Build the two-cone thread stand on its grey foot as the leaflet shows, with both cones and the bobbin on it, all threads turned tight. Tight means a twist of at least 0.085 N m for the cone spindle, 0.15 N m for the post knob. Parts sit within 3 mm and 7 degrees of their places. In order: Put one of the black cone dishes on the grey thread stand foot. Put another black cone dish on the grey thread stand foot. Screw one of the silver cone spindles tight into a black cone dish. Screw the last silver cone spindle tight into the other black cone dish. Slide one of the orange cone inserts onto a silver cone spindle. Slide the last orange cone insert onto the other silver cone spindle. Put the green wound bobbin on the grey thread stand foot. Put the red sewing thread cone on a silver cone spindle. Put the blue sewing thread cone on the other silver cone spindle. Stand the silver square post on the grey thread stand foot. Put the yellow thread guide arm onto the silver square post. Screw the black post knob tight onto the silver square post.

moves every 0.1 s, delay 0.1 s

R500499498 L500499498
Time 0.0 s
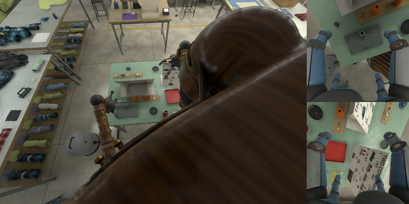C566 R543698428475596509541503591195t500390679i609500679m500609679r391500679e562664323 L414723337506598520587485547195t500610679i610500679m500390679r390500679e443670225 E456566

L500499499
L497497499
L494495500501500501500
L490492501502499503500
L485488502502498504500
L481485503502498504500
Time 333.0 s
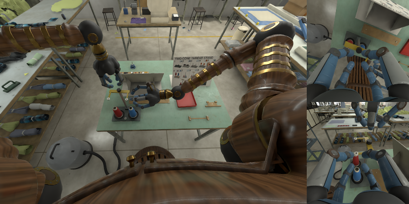C559 R473641346407534512532565569048t500465679i534500679m500534679r466500678e616548352 L438621361497600504539498592047t500534678i533500679m500467679r467500678e355538300 E489558

R531499523508512489500i511500500m500511500e504468491 L457505498512497507500m500488500e482491471
R535500526508513487500e509471488 L452507497513496508500e480494467
R537501528508513487500e509475488 L451508497513496508500e481497467
R537501529508512487500e508479489 L451510499513497508500e482501467
R537502529508512487500e507483490 L452513499513497507500e484506468
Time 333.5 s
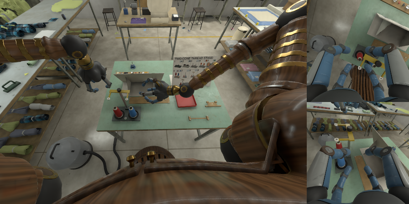C558 R493642363422550538561544566069t500456679i544500679m500545679r455500679e621533346 L412626362483595526535481592070t500545678i544500679m500455679r455500679e344535282 E489558

R537502529508513486500e506487491 L453514498512496507500e484508468
R536502529507513486500e506491492 L453515498512497507500e485511469
R537503529507512486500e506496494 L453516499513497507500
R537503529507512486500e508501495 L453518498513497507500
R536504529506513486500e498499501 L454519498513497507500
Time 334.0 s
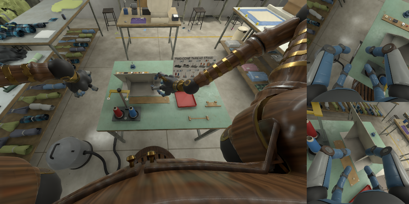C558 R515644380448561560582517554069t500456679i544500679m500545679r455500679e626529341 L385634363469583546533464587070t500545678i544500679m500455679r455500679e335542262 E489558

R536504529506513486500e494498504 L454520499513497507500
R535504529506512485500e490500507 L454520499514497506500
R534505528506512485500e484497511 L456521498513498506500
R529504524505511487500e479495513 L463519498512498505500
R523503519504509489500e480496513 L470515499510498505500
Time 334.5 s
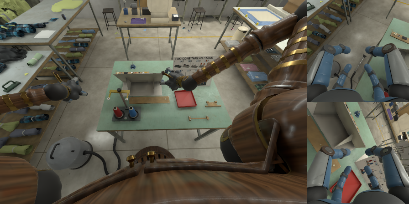C558 R535647396479563575593489535069t500456679i544500679m500545679r455500679e621527344 L360645363459567562533448579071t500545678i544500679m500455679r455500679e330558244 E489558

R516501513503507492500 L480510499507499504500
R510501508502504496500 L489506498504499502500
R505500503501502498500 L496502499
hold
R501499499
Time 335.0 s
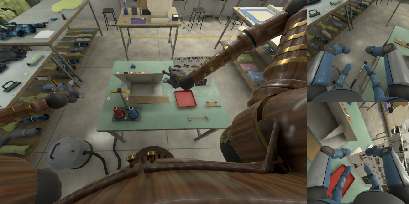C558 R540648401489562577594480529069t500456679i544500679m500545679r455500679e617526346 L354648363455561566534444575071t500545678i544500679m500455679r455500679e329564239 E489558

hold
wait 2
R502500499
R502501499 L502499500
hold
L501499499
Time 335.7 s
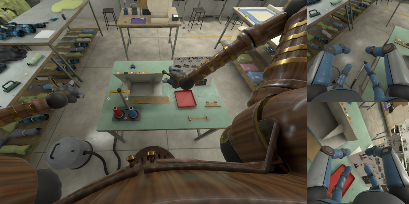C558 R540648401490562577594480529069t500456679i544500679m500545679r455500679e617527347 L354648364455561566534444575071t500545678i544500679m500455679r455500679e329564239 E489558

hold
hold
hold
hold
hold
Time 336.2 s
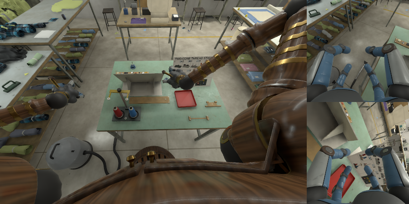C558 R540648401490562577594480529069t500456679i544500679m500545679r455500679e617527347 L354648364455561566534444575071t500545678i544500679m500455679r455500679e330564239 E489558

hold
hold
hold
hold
hold
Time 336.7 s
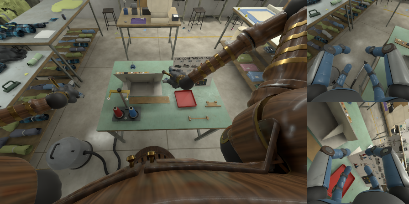C558 R540648401490562577594480529069t500456679i544500679m500545679r455500679e617527346 L354648364455561566534444575071t500545678i544500679m500455679r455500679e329564239 E489558

done
